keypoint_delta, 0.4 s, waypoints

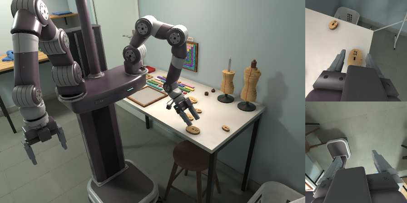R -391 509 583, 0 100 0, -74 0 -67, 94. L 176 686 987, 50 74 -45, -66 -1 -75, 64. Base. Camera 1514, -3 49 87, 100 6 0

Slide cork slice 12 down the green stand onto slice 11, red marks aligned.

R500500500500500500500500500 L498502495498503502501499499 B501500500
